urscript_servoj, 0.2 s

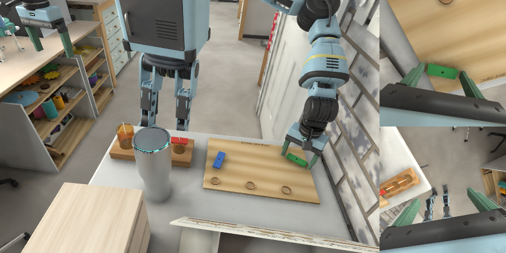R joints 97 38 -88 107 91 -92 70, 418 -155 332, 0 0 -100, 0 -100 0, 110. L joints 32 76 -65 70 91 -49 -31, 286 637 25, 1 0 -100, -36 -93 0, 82. Torso joints 520. Base. Camera 915 471 620, -71 -26 -65, -35 94 2
servoj([1.6922, 0.6583, -1.5388, 1.8709, 1.5870, -1.6039, 1.2144]) # right
rq_move(0) # right
servoj([0.5572, 1.3225, -1.1372, 1.2134, 1.5859, -0.8471, -0.5437]) # left
rq_move(65) # left
set_torso([0.520])
set_base([0.000, 0.000, 0.0000])

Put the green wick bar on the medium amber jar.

servoj([0.5547, 1.3248, -1.1374, 1.2175, 1.5823, -0.8365, -0.5391]) # left
rq_move(130) # left
set_base([0.000, 0.000, 0.0001])
